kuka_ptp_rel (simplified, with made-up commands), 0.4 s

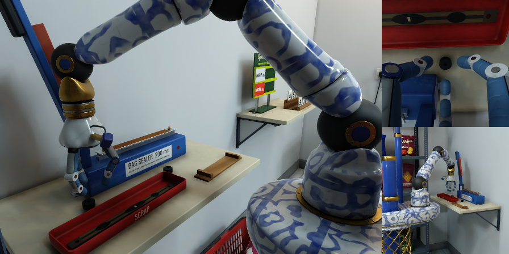R joints -27 38 15 82 -10 62 -16, 482 322 925, -1 0 -100, 51 86 0, 42, tips 0 -29 147, 25 14 147, -25 14 147. Torso joints 491. Base. Camera -2 558 1194, 61 -74 -29, -77 -64 -1

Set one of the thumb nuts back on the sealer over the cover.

PTP_REL {A1 0.65, A2 3.98, A3 -0.30, A4 -3.32, A5 -0.75, A6 -0.25, A7 -2.30}
GRIP(41.7)
